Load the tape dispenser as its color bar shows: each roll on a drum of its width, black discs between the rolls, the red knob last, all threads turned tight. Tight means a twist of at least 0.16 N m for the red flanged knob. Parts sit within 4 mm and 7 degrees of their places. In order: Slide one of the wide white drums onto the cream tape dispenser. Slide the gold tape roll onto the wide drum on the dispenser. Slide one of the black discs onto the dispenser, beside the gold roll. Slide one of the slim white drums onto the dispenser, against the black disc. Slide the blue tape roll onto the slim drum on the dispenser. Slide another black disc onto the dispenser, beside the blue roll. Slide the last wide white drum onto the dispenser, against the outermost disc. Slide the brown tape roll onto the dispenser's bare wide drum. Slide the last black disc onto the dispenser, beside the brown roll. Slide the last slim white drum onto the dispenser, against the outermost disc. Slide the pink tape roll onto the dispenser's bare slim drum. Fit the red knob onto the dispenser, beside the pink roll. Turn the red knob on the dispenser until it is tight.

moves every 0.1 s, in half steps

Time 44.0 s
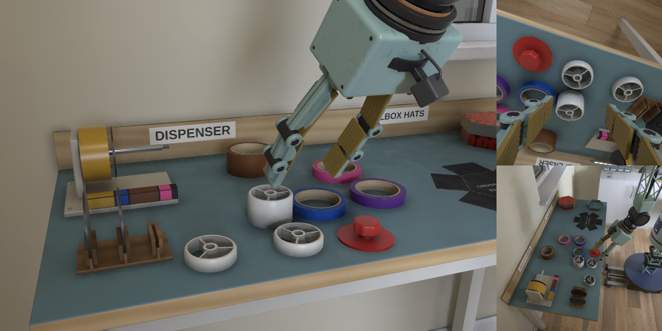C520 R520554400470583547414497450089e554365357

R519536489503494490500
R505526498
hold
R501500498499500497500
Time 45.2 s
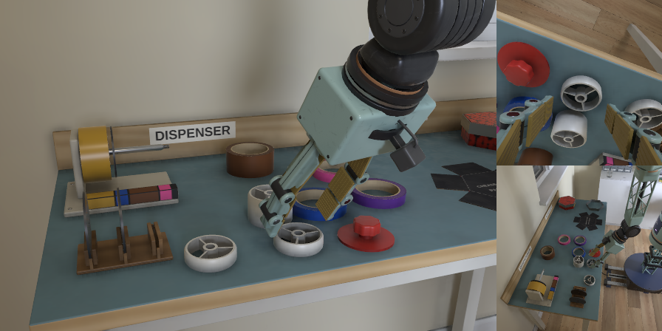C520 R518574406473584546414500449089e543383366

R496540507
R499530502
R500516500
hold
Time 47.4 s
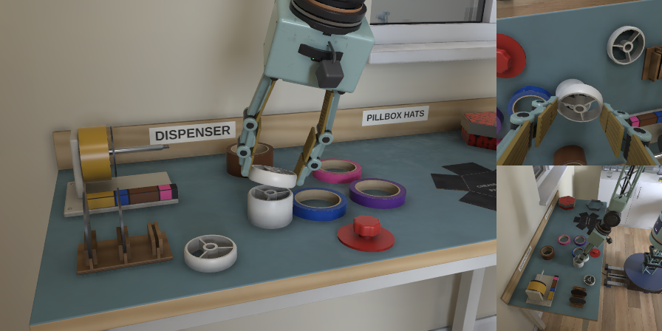C520 R508559422479592533403478499071e557370370

R465494561468544520500
R466496559467540521500
R461492559467538521500
R458488561466538523500
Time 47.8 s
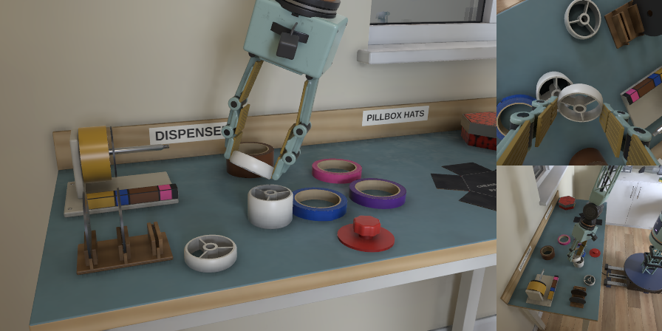C520 R502559434473595517412468537071e563373382

R459490560464536522500
R453490566462536526500
R462494562461534528500
R462496562461532532500
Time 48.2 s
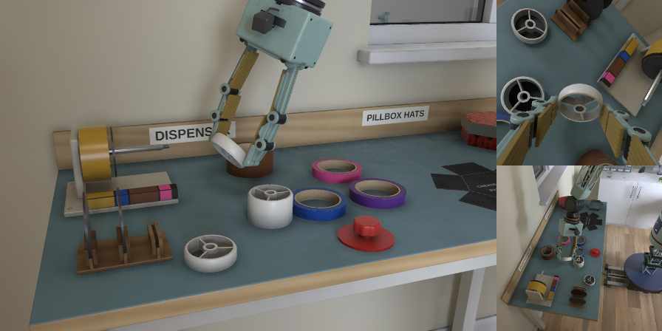C520 R493558447460592499432471567071e569381396

R463496560461532532500
R465500561459530533500
R464504558458530535500
R462510557457528536500
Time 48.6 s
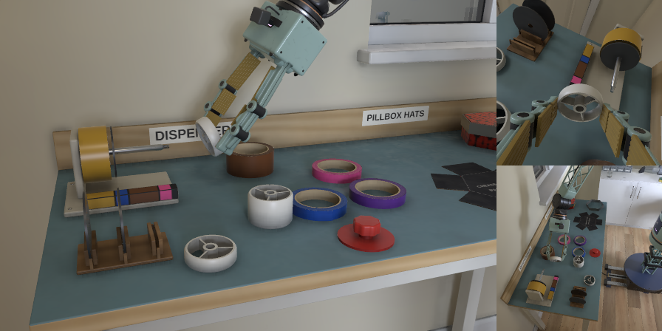C520 R485557460439578484455483588071e576395412

R460516556459524537500
R459528549464520536500
R460538538469516531500
R466542523479512523500
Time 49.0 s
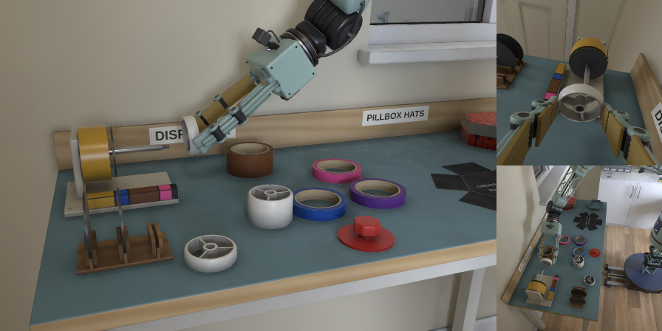C520 R476562470423558474468499595071e579419427

R478540507491506513500
R493526496
hold
hold
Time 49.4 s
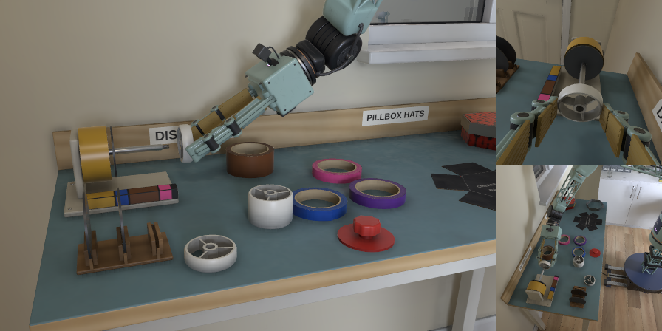C520 R474566470419553475470500595071e579427430

R501504498
hold
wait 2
R500502500
hold
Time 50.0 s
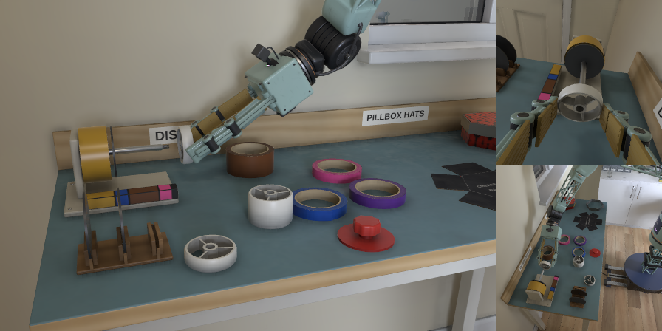C520 R474566470420554475470500595071e578427430

hold
hold
R487500495
R471500490500502500500
